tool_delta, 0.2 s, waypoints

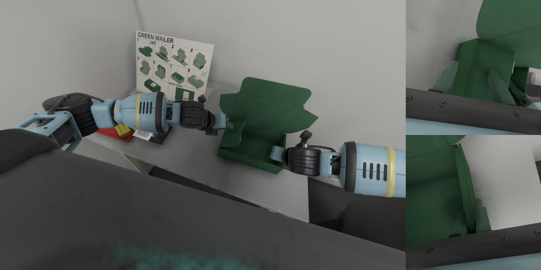R 315 537 281, 18 83 53, 94 1 -33, 9. L 88 471 370, 58 73 36, 81 -51 -28, 53. Base. Head 16 55. Camera 563, 0 82 57, 100 0 0

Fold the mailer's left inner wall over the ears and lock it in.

R498501504500503499491 L489510516511499507501 B500500500
